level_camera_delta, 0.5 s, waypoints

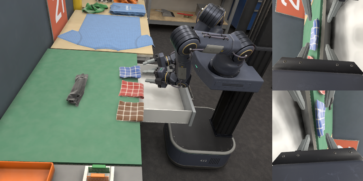R 112 684 1115, -93 34 -10, -35 -94 0, 50. L 110 684 1019, -82 30 48, 34 94 -1, 50. Base. Camera 1443, 5 61 79, 100 -7 0

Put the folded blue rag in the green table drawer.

R462501494500500497500 L467501506500499496500 B500500500
